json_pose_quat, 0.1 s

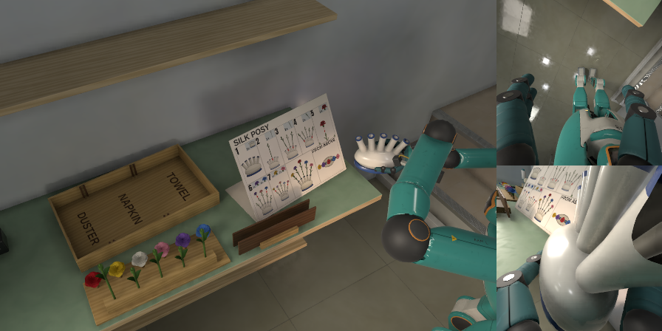R 558 -219 70, 91 39 -15, 41 -87 28, 87, tips 0 -55 145, 12 48 147, -12 50 146. L 354 115 267, 0 0 -100, 0 -100 0, 126, tips 0 75 145, 12 -74 147, -12 -74 147. Base. Camera 254 994 1159, 43 -57 -70, -81 -59 -1
{"right": {"position": [0.558, -0.219, 0.070], "rotation": [0.039, -0.713, -0.254, -0.652], "gripper": 0.087, "thumb": [0.000, -0.055, 0.145], "index": [0.012, 0.048, 0.147], "middle": [-0.012, 0.050, 0.146]}, "left": {"position": [0.354, 0.115, 0.267], "rotation": [0.000, 1.000, 0.000, 0.000], "gripper": 0.126, "thumb": [0.000, 0.075, 0.145], "index": [0.012, -0.074, 0.147], "middle": [-0.012, -0.074, 0.147]}, "base": [0.000, 0.000, 0.000]}

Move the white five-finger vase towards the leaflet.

{"right": {"position": [0.557, -0.219, 0.073], "rotation": [0.039, -0.712, -0.254, -0.653], "gripper": 0.072, "thumb": [0.000, -0.020, 0.141], "index": [0.012, 0.023, 0.144], "middle": [-0.012, 0.023, 0.144]}, "base": [-0.003, 0.007, -0.008]}
